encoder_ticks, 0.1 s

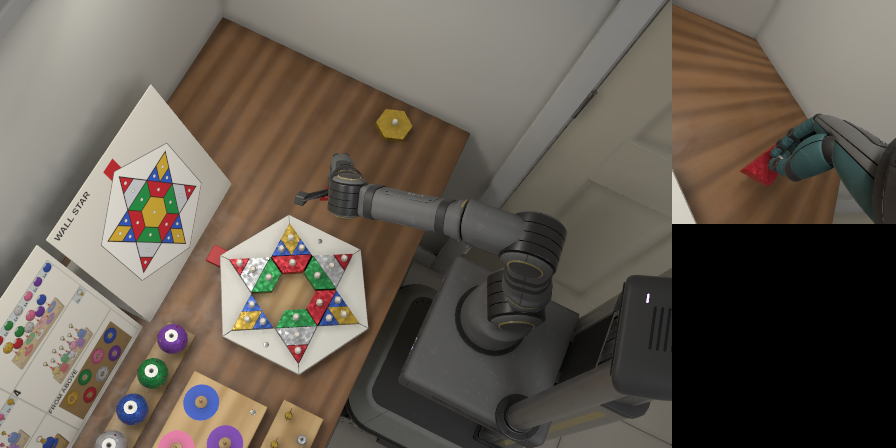R joints -22 6 -18 109 -39 62 94, 459 -64 75, 0 0 -100, 32 -95 0, 2, tips 14 31 104, 20 43 104, 5 49 106. Torso joints 384. Base. Camera 324 559 1461, 7 -37 -93, -90 -43 11
1795,2111,1845,3293,1599,2749,3118,2,14,31,104,20,43,104,5,49,106,384,0,0,2048

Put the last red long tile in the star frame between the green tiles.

1745,2075,1898,3316,1587,2733,3079,0,13,38,102,19,42,103,5,42,103,383,0,0,2048
